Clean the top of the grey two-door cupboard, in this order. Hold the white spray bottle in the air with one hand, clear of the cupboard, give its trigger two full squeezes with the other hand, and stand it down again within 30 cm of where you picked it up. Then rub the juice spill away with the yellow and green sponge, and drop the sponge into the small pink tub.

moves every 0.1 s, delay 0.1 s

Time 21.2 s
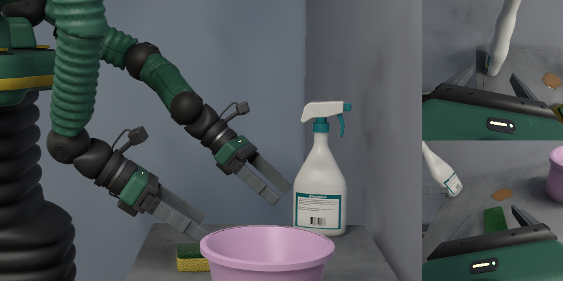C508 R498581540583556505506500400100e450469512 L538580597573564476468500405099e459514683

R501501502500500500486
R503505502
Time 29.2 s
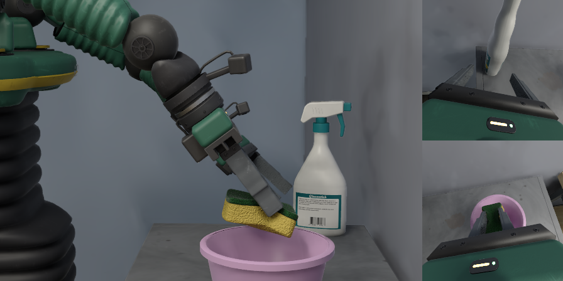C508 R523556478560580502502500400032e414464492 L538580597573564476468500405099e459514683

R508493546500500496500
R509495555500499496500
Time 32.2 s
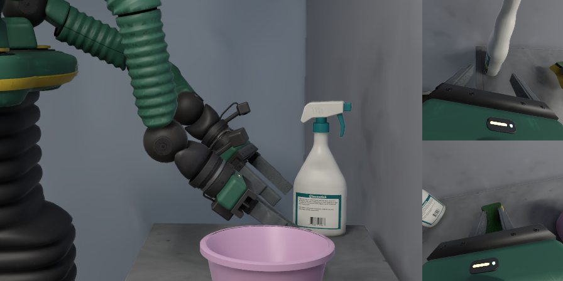C508 R536578526578562503504500400032e457460524 L539580597573564476468500405099e459514683

R490456464500500509500
R490459463500500509500e466466479
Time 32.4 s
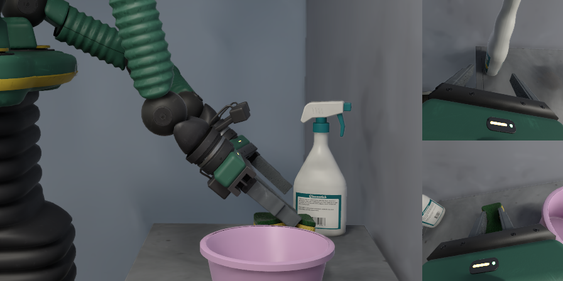C508 R534571520575566502504500400032e455455523 L538580597573564476468500405099e459514683

R489462460500500508500e460477471
R488470458500500507500e454494460
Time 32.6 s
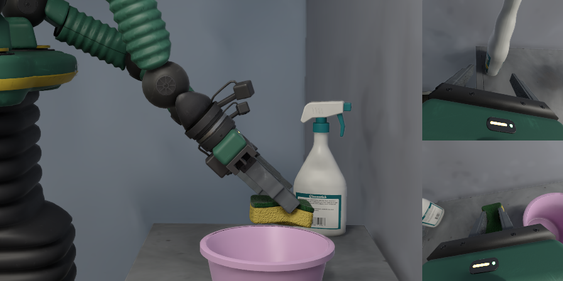C508 R532561510570572503503500400032e443445516 L539580597573564476468500405099e459514683

R488479456499500507500e444517446
R488486450499500506500e437542442
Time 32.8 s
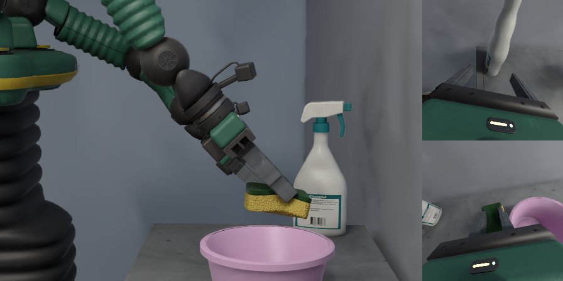C508 R530557502566576503504500400032e432447506 L538580597573564475468500405099e459514683

R487490444499500505500e443552452
R485495450500499504500e461546470
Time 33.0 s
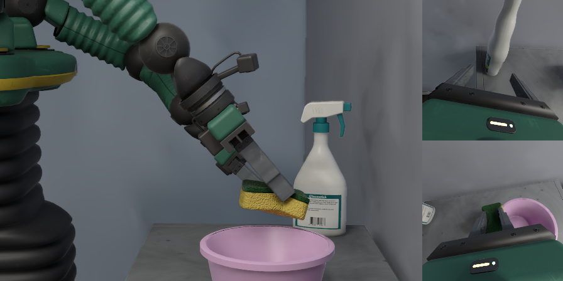C508 R527555489562578502503499400032e420457495 L538580597573564476468500405099e459514683

R487500458500500504500e479534485
R491501471500500503500e491523493
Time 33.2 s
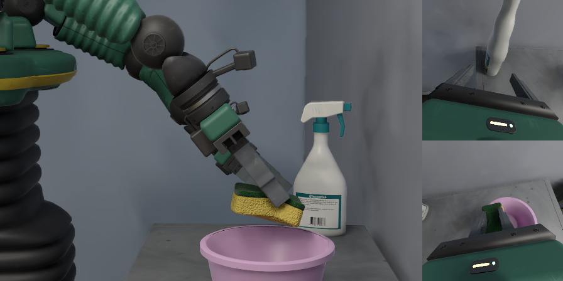C508 R524555479560580502504500400032e414465492 L538580597573564476468500405099e459514683

R495500483500500502500e497514497
R497499494
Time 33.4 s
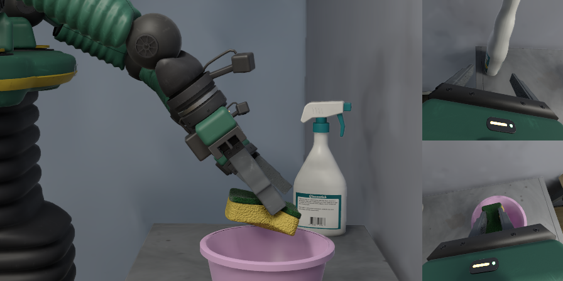C508 R523556475559581502504500400032e413468491 L538580597573564476468500405099e459514683

R498499499
hold
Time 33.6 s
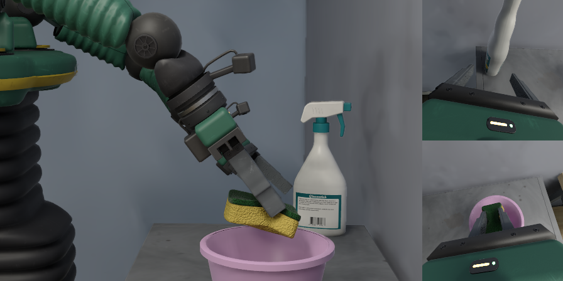C508 R523556474558581502504500400032e413468491 L538580597573564476468500405099e459514683

hold
R499503501
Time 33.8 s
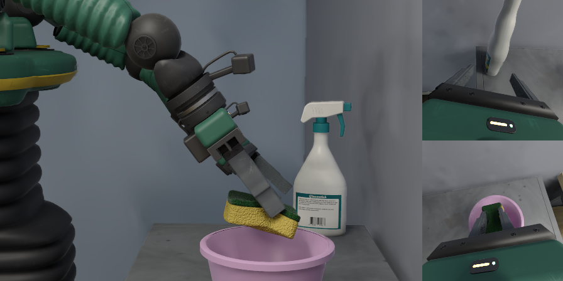C508 R523556474559581502504500400032e413468491 L538580597573564476468500405099e459514683

R499510501
R499521502
